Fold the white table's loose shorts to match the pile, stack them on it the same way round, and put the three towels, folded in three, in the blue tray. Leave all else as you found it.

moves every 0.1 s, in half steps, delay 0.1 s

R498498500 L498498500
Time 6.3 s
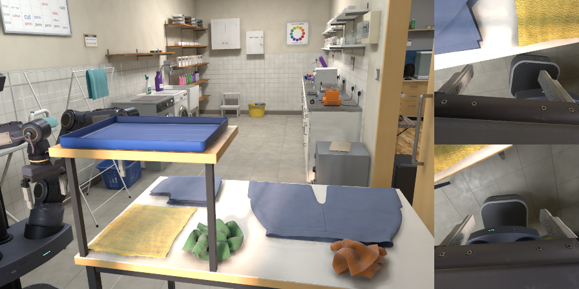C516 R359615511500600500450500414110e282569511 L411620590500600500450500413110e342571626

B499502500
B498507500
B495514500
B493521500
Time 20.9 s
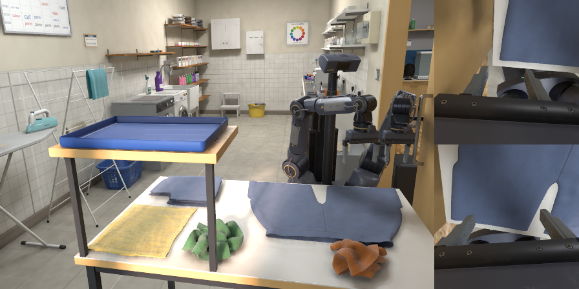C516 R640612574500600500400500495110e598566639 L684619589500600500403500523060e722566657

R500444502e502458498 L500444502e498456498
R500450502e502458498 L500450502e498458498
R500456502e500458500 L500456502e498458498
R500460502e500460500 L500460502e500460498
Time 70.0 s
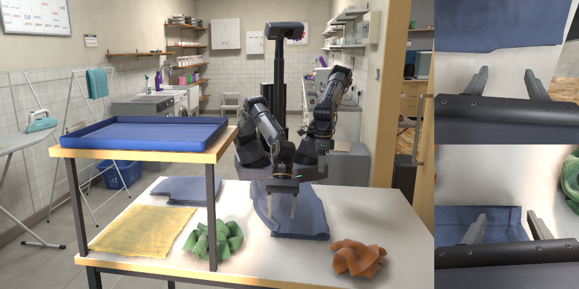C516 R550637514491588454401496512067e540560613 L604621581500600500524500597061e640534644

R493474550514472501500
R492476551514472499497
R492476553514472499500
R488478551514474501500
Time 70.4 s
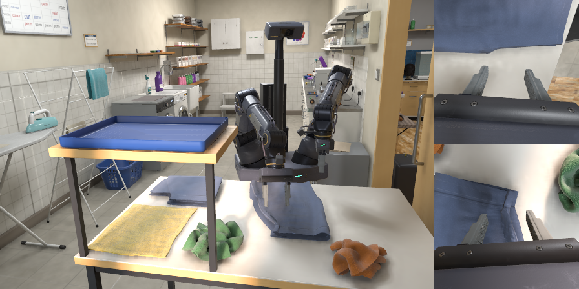C516 R548632524499593462401496491064e531552619 L604621581500600500524500597061e640534644

R490478551514472501500
R490480551514472501497
R492480553514474501500
R492482553514474501500
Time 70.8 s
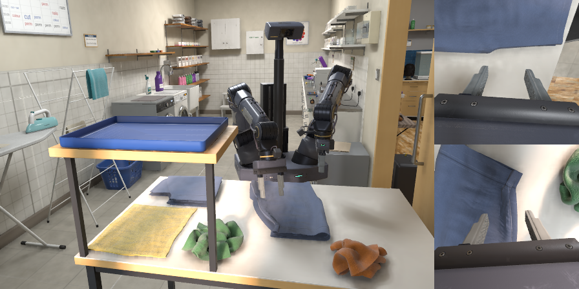C516 R546628534506596472405497470061e524548623 L604621581500600500524500597061e640534644

R492484551512472500500
R491488549510470502500
R491490545507472505500
R496490542507470507500
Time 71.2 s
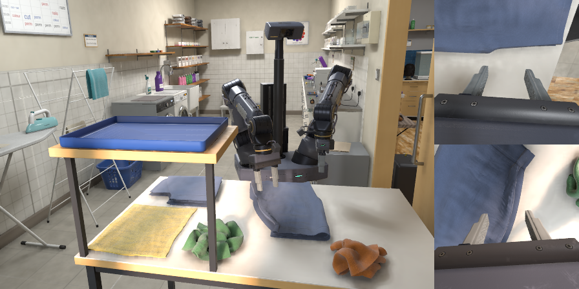C516 R544625545510598482413500451061e519544628 L604621581500600500524500597061e640534644

R494492544505470507500
R494494544505470505500
R494494544505470505500
R496496544505470505500
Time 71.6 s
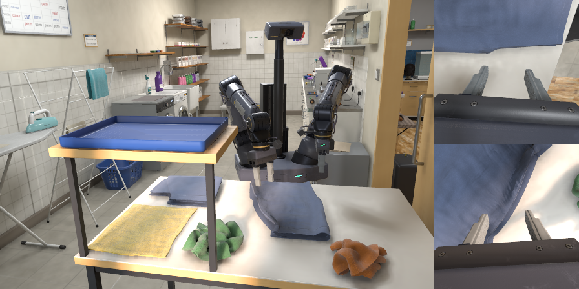C516 R542623554508599488426498433061e516541633 L604622581500600500524500597061e640534644

R496496544505470507500
R496496544505470507500
R494494544505470505500
R492496543505470505500
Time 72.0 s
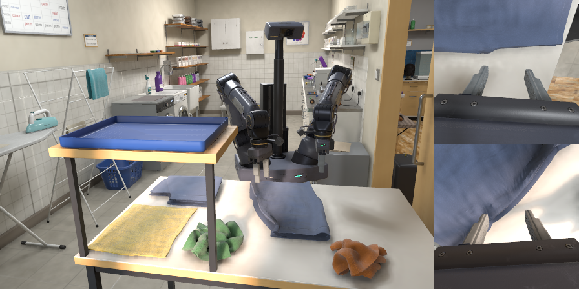C516 R541623563506600493443497418061e514538637 L604622581500600500524500597061e640534644

R494496542505472507500
R496496542505472507500
R497494538505472505500
R495496536505476505500
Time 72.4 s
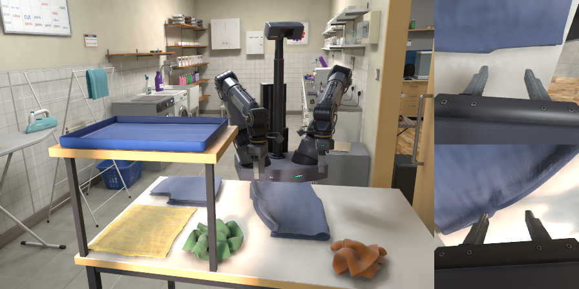C516 R540622571503600497462498408061e512536642 L604622581500600500524500597061e640534644

R497496528504482503500
R499498518502488502500
R499498508
hold
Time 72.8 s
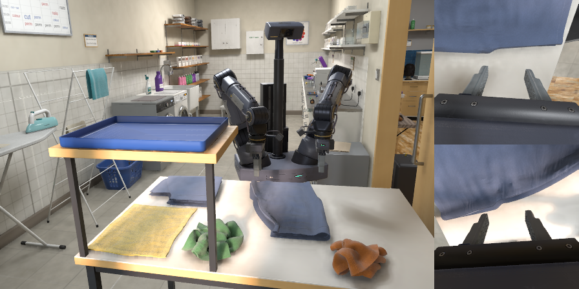C516 R539621577500600500476500403061e511535645 L604621581500600500524500597061e640534644

hold
R504510503 L495510493
R508524501 L491520484
R512536500 L484532477
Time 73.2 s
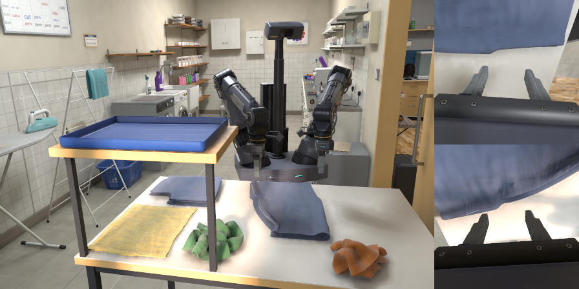C516 R539623577500600500476500403061e511535645 L603623579500600500524500597061e639535643

R514542501 L481538474
R514544501 L479540472
R514544501e499518471 L481540470
R514544501e499518471 L481542472
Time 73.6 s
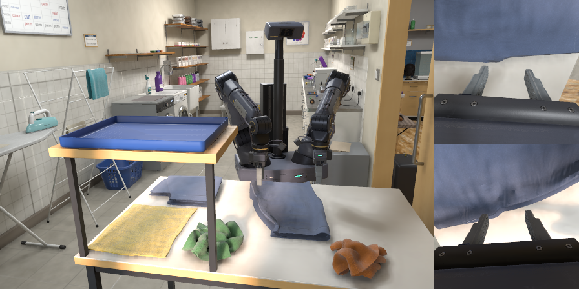C516 R542632577500600500476500403061e512537641 L599631573500600501524499597061e635540636

R510546500e505516474 L482544474
R508546501 L486544477
R508546501 L489548482
R504544501 L490550486
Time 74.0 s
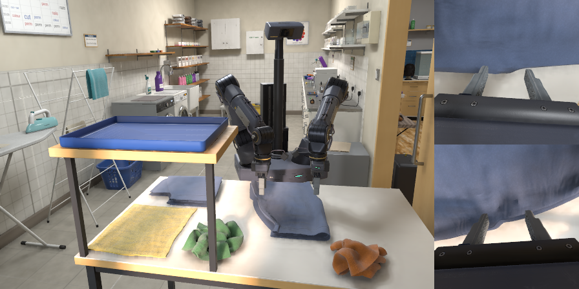C516 R544642576500600500476500403061e513540635 L595641567500600501524499597061e631546629

R504544503 L494550489e480526478
R502538502 L497544493e483522483
R502530502 L498536498
R500516502 L500520500498500500497
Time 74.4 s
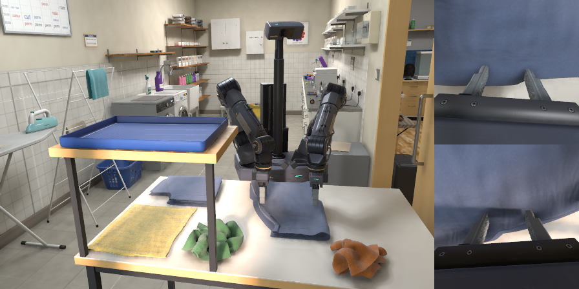C516 R544651576500600500476500403061e514543630 L594651565500600501524499597061e627552624

R502506502500500500497 L502506500498500500496
L502498502500500500509
hold
R500500502500500500496 L500500500
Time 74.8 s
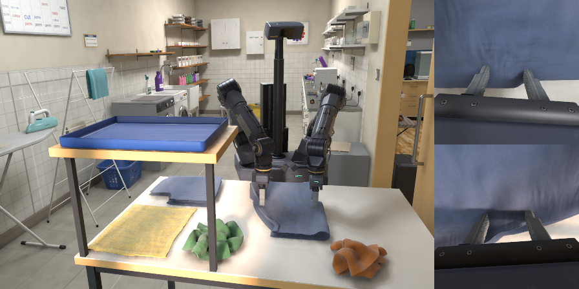C516 R544653576500600500476500403058e514544629 L594653565500600500524500597057e627553623

hold
R502500502500500500503
hold
hold
R500504502 L502502502
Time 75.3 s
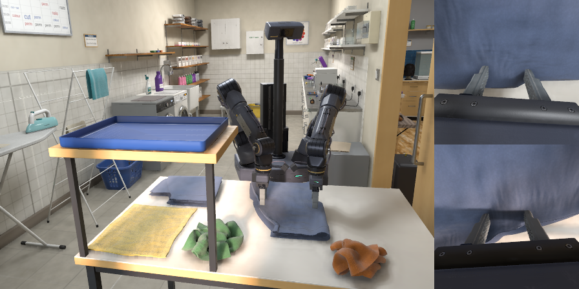C516 R544653576500600500476500403057e514544629 L594653565500600500524500597060e627553623

R500504502500500500494 L502504502500500500494
R500504502
hold
hold
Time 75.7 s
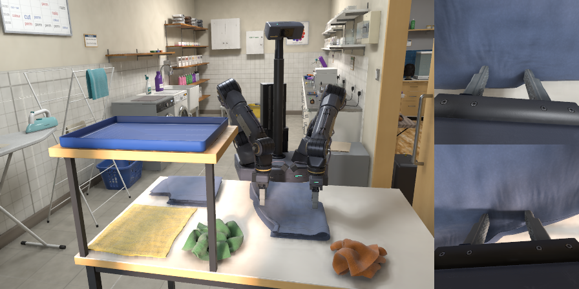C516 R544653576500600500476500403060e514544629 L594653565500600500524500597059e627553623

R502504502500500500497 L502502502500500500497
hold
hold
R500504502502500500494 L500502502500500500494
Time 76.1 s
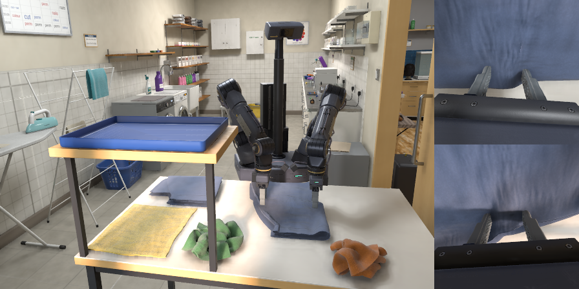C516 R544653576500600500476500403052e514544629 L594653565500600500524500597051e627553623

hold
R500504502500500500497
hold
hold
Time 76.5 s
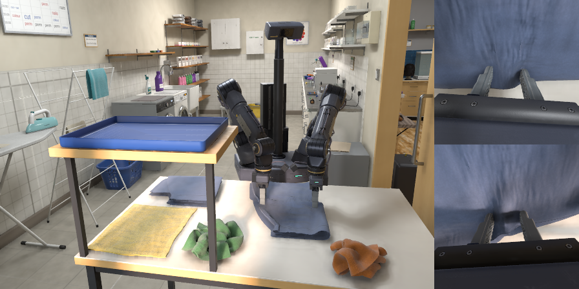C516 R544653576500600500476500403044e514545629 L594653565500600500524500597045e627553623

R501504504500500500494 L502502502500500500494
hold
L502502502500500500497
hold
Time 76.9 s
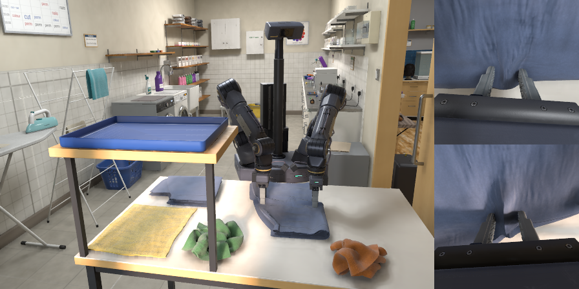C516 R544653576500600499476499403038e514544629 L594653565500600500524500597040e627553623

hold
hold
R500504502502500500494 L500502502500500500494
hold
L500502502500500500497
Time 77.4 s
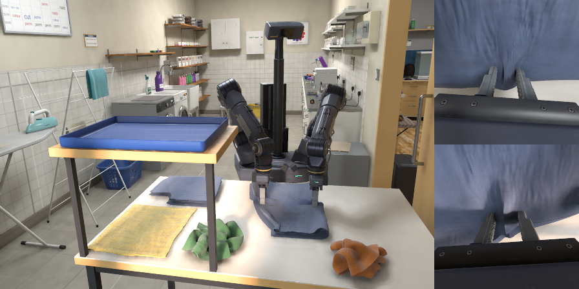C516 R544653576500600500476500403038e514545629 L594653565500600500524500597031e627553623

R501504504500500500497
hold
hold
R499504504500500500494 L502502502500500500494
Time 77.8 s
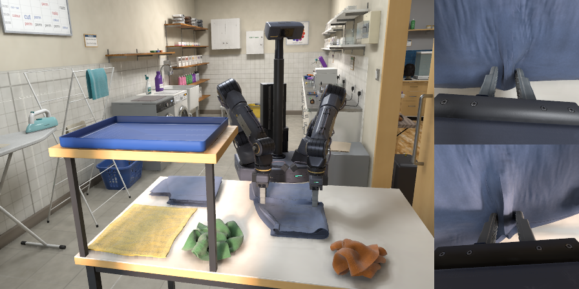C516 R544653576500600500476500403030e514544629 L594653565500600500524500597029e627553623

hold
R499504504502500500497 L502502500500500500497
hold
hold
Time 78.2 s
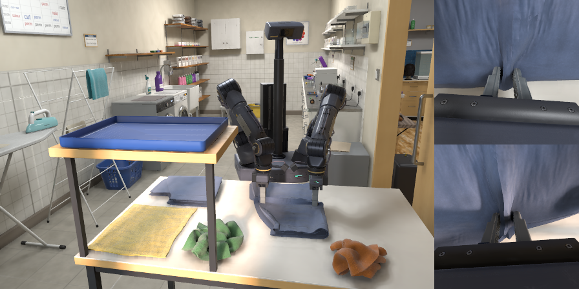C516 R544653576500600499476499403022e514544629 L594653565500600500524500597021e627553623

hold
R500504502500500500494 L500502502500500500494
hold
R501504504500500500497
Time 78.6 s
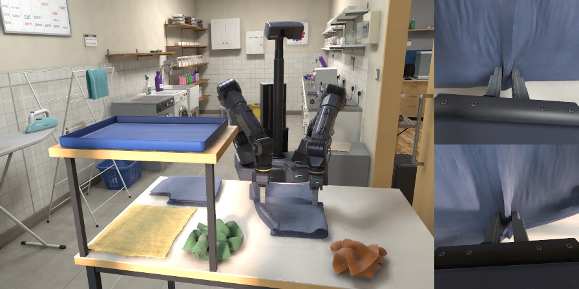C516 R544653576500600499476500403017e514544629 L594653565500600500524500597015e627553623

hold
R499504504502500500495 L502504502500500500494
hold
R500506502500500500496 L502502502500500500497
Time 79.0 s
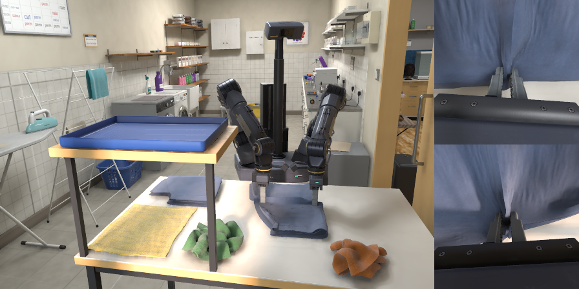C516 R544653576500600500476500403012e514544629 L594653565500600500524500597012e627553623

hold
L500504500500500500497
hold
R500506502502500500497 L502502500500500500497
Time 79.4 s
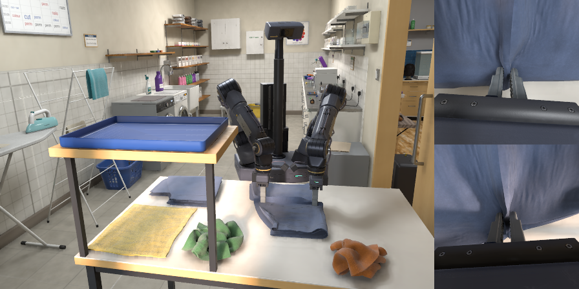C516 R544653576500600499476499403010e514544629 L594653565500600500524500597011e627553623

L502502502500500500497
R500506502500500500497 L502502502498500500497
R500506502500500500504 L500502502498500500497
L500502500500500500497
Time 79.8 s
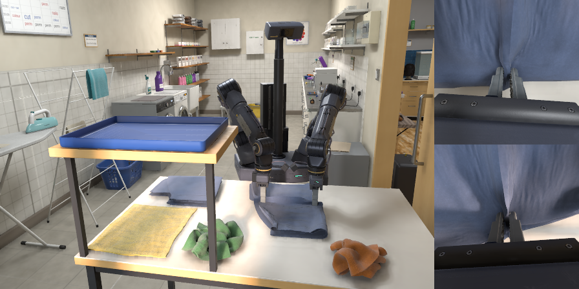C516 R544653576500600500477500403009e514544629 L594653565500600500524500597011e627553623

L502504500500500500497
L502502502500500500497
hold
L500504500500500500497
L500504500500500500497
hold
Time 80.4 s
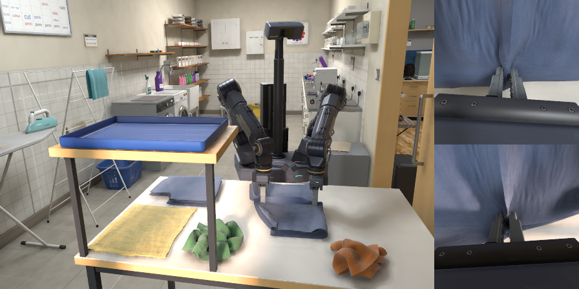C516 R544653576500600500477500403009e514545629 L594653565500600500524500597011e627553623

L502502502500500500497
R500504502
R500496502 L500494500500500500497
R500486502 L500482500
R500474502 L500472502500502500497
R502466502 L501466504500502500497
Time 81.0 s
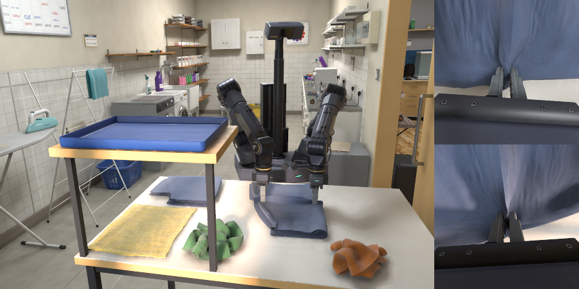C516 R544651576500600500477500403008e514544630 L594651565500600500524500597010e627552624

R502464502 L502464502498500500497
R500466502 L500466502500500500497
R500466502 L500466502500500500500
R502466502 L500466502500500500497
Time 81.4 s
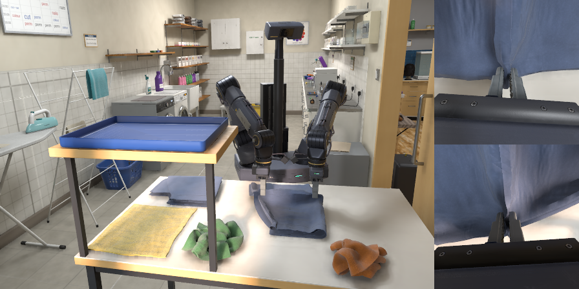C516 R544644576500600500477500403008e513541633 L594644565500600500524500597010e628550626

R502470502 L502470502
R500474502 L502476502
L502484502500500500497
R502494502 L500494502
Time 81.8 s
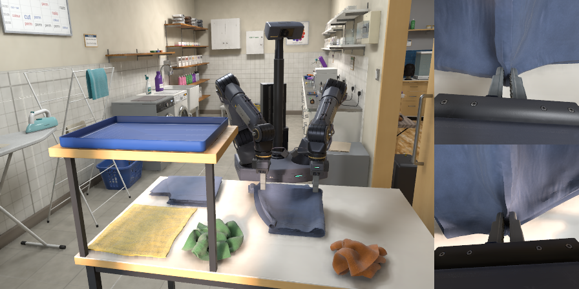C516 R544638576500600500477500403008e513539636 L594638565500600500524500597010e629547628

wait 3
L502498502
hold
R500498502 L504498503
hold
hold
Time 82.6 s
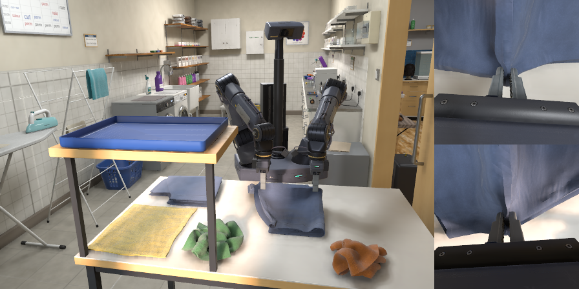C516 R544638576500600500477500403008e513539636 L594638565500600500524500597010e629547628

hold
R500486502 L500486500
R500470502 L500470502
R502450502 L502450502
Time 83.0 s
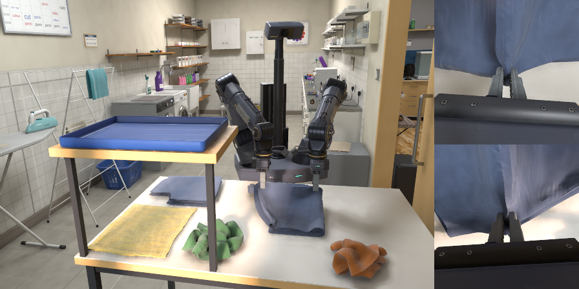C516 R544636576500600500477500403008e513539637 L594636565500600500524500597010e629547628

R502438502 L502438502
R502432500 L502434502
R502432500 L502434502500498500500
R502432500 L502432500
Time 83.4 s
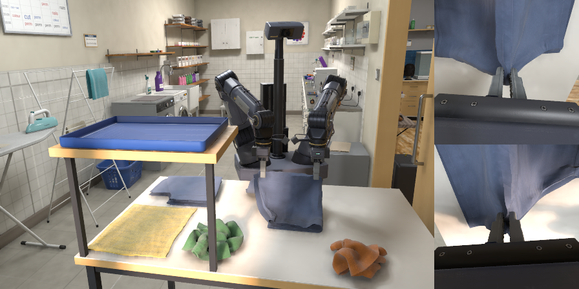C516 R544623576500600500477500403008e512536641 L594624565500600500524500597010e630544631

R500434502 L502432502
R502432500 L501432504
R504430499500498500500 L503432505
R505432497496496501500 L506434503496496499500
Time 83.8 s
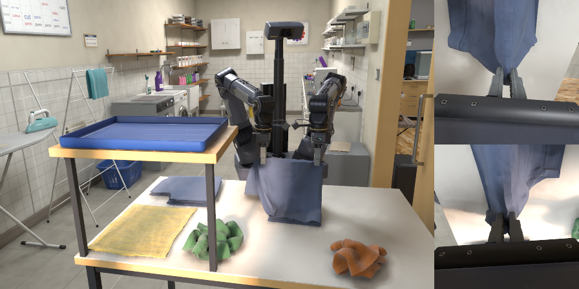C516 R545609576500600500477500403008e512534646 L594609565500600500523500597010e630541634

R505434495494492501500 L507434503492492500500
R505432493491490502500 L509432506489490502500
R508434489489490502500 L511434506489490502500
R508434487487490502500 L513432505489490502500
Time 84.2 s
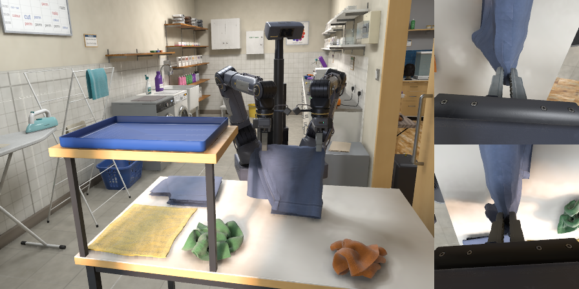C516 R545595574499600495483495402008e513532648 L596595566499600494518506598010e631538639

R508434487489490502500 L513434507489490502500
R508434489489490502504 L511434506489490502500
R510436490489490502500 L511436506490490500500
R508448491489492502500 L509450506492492500500
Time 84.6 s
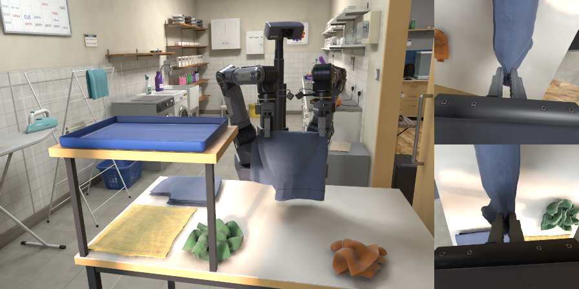C516 R547581572499599487490487401008e514531650 L598581566499599486510514599010e633534644

R505464493494494501500 L507462505494494501500
R503480496 L506480503
L502492502
hold
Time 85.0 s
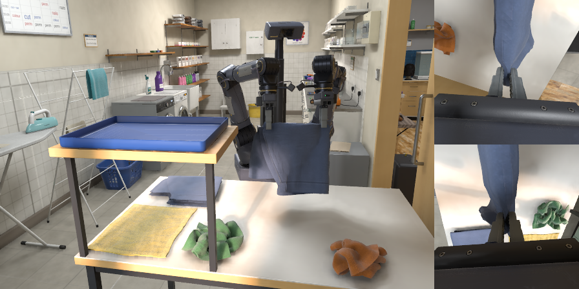C516 R548575570499599483493483402008e516531650 L600575567499599483506517598010e634533646

R501498504
hold
hold
hold
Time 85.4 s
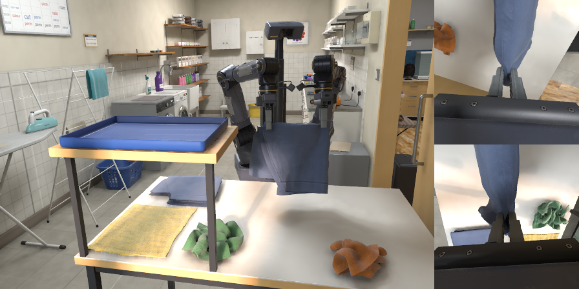C516 R548575570499599483493483402008e516531650 L599575567499599483507517598010e634533646

R500498502
B499499500
B497494498
B492486494
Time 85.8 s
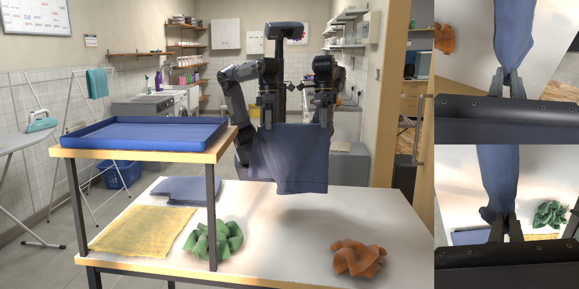C516 R548575570499599483493483402008e515531650 L599575567499599483507517598010e633533646

R497498504498500500500 B487476491
B482467488
B478459485
B473453482
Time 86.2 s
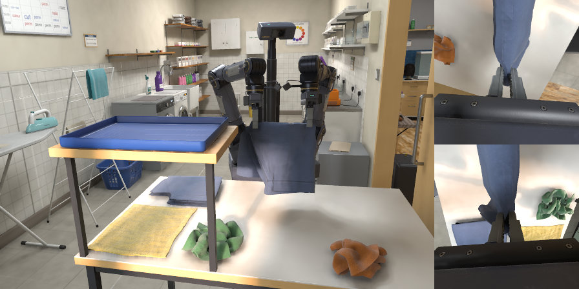C516 R533575577498598483490483402008e505531656 L584575572498599483510517598010e623533650

B470448481
B468443479
B466440478
B466440477
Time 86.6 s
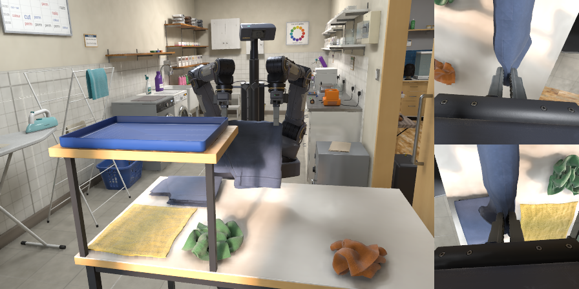C516 R503575592497598483485483403008e480531672 L553575585497599483515517597010e598533659

B466441477
B467442478
B470446480
B472450482
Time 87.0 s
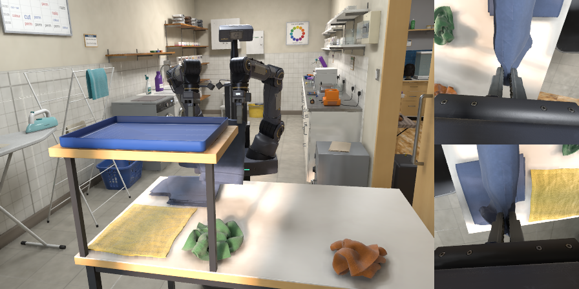C516 R469575611497598483478483404008e452531693 L519575600496599483522517596010e569533672

B476457484
B480464486
B484471489
B488479492
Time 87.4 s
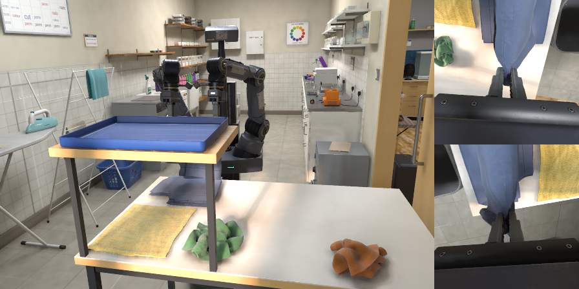C516 R447575626496598483474483405008e433531709 L497575612496599483526517595010e548533682

B494489496
hold
hold
hold
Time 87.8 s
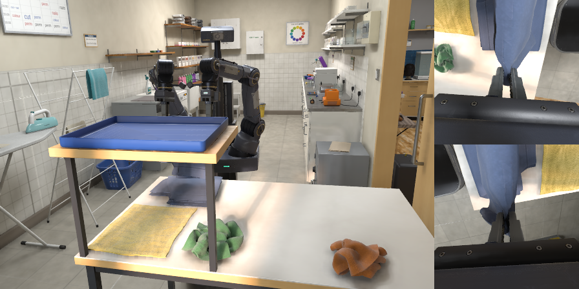C516 R442575629496598483473483405008e427531714 L492575615496599484527517595010e542533686

hold
hold
hold
hold
